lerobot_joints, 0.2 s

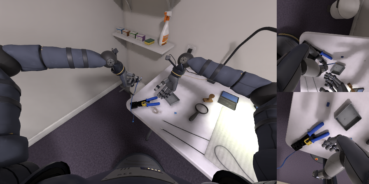R joints 83 41 -86 89 110 -83 102, 496 -101 894, -50 74 -45, 25 -38 -89, 75, tips 15 2 124, 21 92 126, 4 92 125, -12 93 122, -28 94 107. L joints 107 36 -114 102 -74 44 -27, 553 19 935, 17 -90 -39, -8 -41 91, 0, tips 16 -41 124, 17 -54 125, 6 -46 62, -10 -43 56, -22 -42 51. Torso joints 616. Base. Head 2 50. Camera 128 3 1323, 65 3 -76, 4 -100 0
{"right_j1.pos": 82.6, "right_j2.pos": 41.3, "right_j3.pos": -86.2, "right_j4.pos": 88.6, "right_j5.pos": 110.0, "right_j6.pos": -83.2, "right_j7.pos": 101.7, "right_grip.pos": 78, "right_thumb_x.pos": 15.3, "right_thumb_y.pos": 1.7, "right_thumb_z.pos": 124.2, "right_index_x.pos": 20.9, "right_index_y.pos": 91.8, "right_index_z.pos": 125.5, "right_middle_x.pos": 4.4, "right_middle_y.pos": 91.7, "right_middle_z.pos": 125.1, "right_ring_x.pos": -12.2, "right_ring_y.pos": 92.8, "right_ring_z.pos": 121.5, "right_little_x.pos": -27.8, "right_little_y.pos": 94.1, "right_little_z.pos": 107.4, "left_j1.pos": 106.5, "left_j2.pos": 36.1, "left_j3.pos": -113.7, "left_j4.pos": 101.9, "left_j5.pos": -73.7, "left_j6.pos": 43.8, "left_j7.pos": -26.7, "left_grip.pos": 0, "left_thumb_x.pos": 15.7, "left_thumb_y.pos": -41.2, "left_thumb_z.pos": 124.4, "left_index_x.pos": 16.9, "left_index_y.pos": -53.5, "left_index_z.pos": 125.4, "left_middle_x.pos": 6.3, "left_middle_y.pos": -45.5, "left_middle_z.pos": 62.3, "left_ring_x.pos": -10.0, "left_ring_y.pos": -43.1, "left_ring_z.pos": 55.6, "left_little_x.pos": -21.8, "left_little_y.pos": -41.7, "left_little_z.pos": 51.2, "t1.pos": 615.6, "forward.pos": 0.0, "left.pos": 0.0, "turn_left.pos": 0.0, "pan.pos": 2.4, "tilt.pos": 49.6}

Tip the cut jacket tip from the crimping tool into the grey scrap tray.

{"right_j1.pos": 85.0, "right_j2.pos": 39.2, "right_j3.pos": -88.7, "right_j4.pos": 90.7, "right_j5.pos": 105.1, "right_j6.pos": -81.4, "right_j7.pos": 98.6, "right_grip.pos": 78, "right_thumb_x.pos": 15.4, "right_thumb_y.pos": 1.7, "right_thumb_z.pos": 124.1, "right_index_x.pos": 20.9, "right_index_y.pos": 91.5, "right_index_z.pos": 125.7, "right_middle_x.pos": 4.4, "right_middle_y.pos": 91.2, "right_middle_z.pos": 125.0, "right_ring_x.pos": -12.3, "right_ring_y.pos": 92.6, "right_ring_z.pos": 121.6, "right_little_x.pos": -27.8, "right_little_y.pos": 94.2, "right_little_z.pos": 107.5, "left_j1.pos": 105.4, "left_j2.pos": 38.6, "left_j3.pos": -111.9, "left_j4.pos": 100.0, "left_j5.pos": -71.0, "left_j6.pos": 47.5, "left_j7.pos": -38.2, "left_grip.pos": 0, "left_thumb_x.pos": 18.0, "left_thumb_y.pos": -51.9, "left_thumb_z.pos": 120.6, "left_index_x.pos": 18.3, "left_index_y.pos": -43.5, "left_index_z.pos": 121.6, "left_middle_x.pos": 6.3, "left_middle_y.pos": -45.5, "left_middle_z.pos": 62.2, "left_ring_x.pos": -10.2, "left_ring_y.pos": -43.4, "left_ring_z.pos": 55.4, "left_little_x.pos": -21.4, "left_little_y.pos": -41.7, "left_little_z.pos": 51.2, "t1.pos": 614.5, "forward.pos": 0.1, "left.pos": 0.0, "turn_left.pos": 0.0, "pan.pos": 2.3, "tilt.pos": 49.6}
